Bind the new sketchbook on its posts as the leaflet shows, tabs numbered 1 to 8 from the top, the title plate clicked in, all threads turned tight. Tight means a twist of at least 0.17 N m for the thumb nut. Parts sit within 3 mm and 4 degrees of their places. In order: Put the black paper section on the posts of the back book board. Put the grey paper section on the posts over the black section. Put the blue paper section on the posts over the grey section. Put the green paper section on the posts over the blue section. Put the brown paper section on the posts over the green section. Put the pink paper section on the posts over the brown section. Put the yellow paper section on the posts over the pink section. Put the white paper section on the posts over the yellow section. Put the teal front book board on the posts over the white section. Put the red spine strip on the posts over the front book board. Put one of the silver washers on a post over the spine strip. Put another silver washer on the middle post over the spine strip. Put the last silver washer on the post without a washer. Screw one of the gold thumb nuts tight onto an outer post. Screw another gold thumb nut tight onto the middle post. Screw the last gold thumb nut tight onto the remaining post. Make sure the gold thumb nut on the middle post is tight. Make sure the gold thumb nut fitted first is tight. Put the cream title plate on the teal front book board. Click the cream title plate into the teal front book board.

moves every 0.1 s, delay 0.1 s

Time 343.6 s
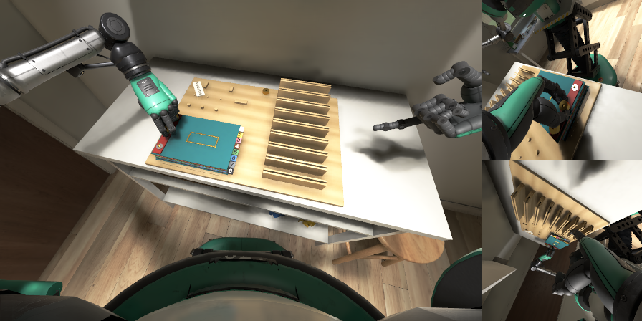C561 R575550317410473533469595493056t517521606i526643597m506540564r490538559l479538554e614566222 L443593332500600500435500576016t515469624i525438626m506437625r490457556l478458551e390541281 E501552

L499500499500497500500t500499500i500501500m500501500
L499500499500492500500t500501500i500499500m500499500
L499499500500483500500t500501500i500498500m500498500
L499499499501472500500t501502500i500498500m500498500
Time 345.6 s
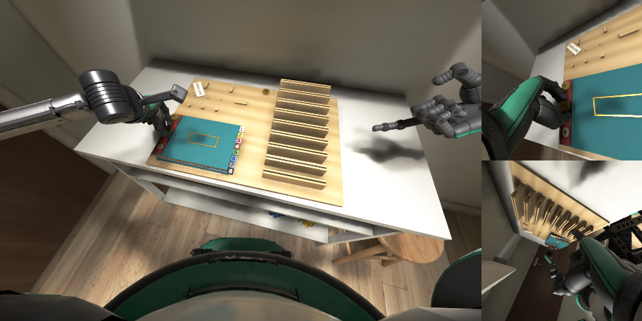C561 R575550317410473533469595493056t517521606i526643597m506540564r490538559l479538554e615566222 L443593332501600500532500405028t515474624i524432625m506432625r490460565l478460559e376539261 E501552

L500501500500477501500
L500500500500490501500
hold
hold
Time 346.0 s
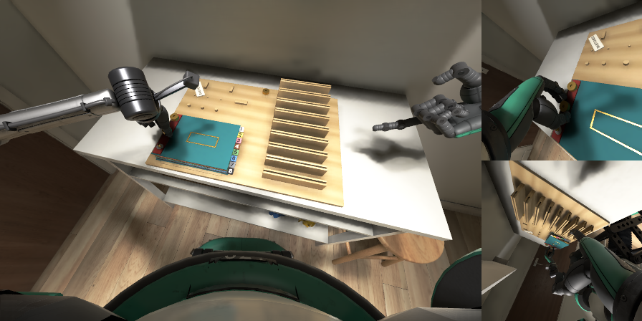C561 R575550317410473533469595493056t517521606i526643597m506540564r490538559l479538554e615566222 L443593332500600501557501417028t515474624i524432625m506432625r490460566l479461560e381543270 E501552

Li500501500m500501500
Lt500496500i500505500m500505500
hold
Lt500496500i500505500m500505500
Lt500501500i500505500m500505500
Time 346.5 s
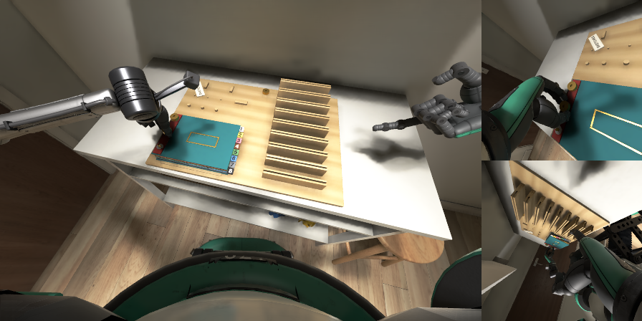C561 R575550317410473533469595493056t517521606i526643597m506540564r490538559l479538554e615566222 L443593332500600501556501417020t515471624i524437626m506437626r490460566l479461560e381543270 E501552

Li500505500m500503500
Lt500496499i499501499m500502498
L500500499t501491498i499503498m500504497r500499498l500499498
Lt501487497i499505498m500506497r500500497l501500497
L500500499500508500500i499506498r500500497l501500497
L500500500500519500500r500500497l501500498
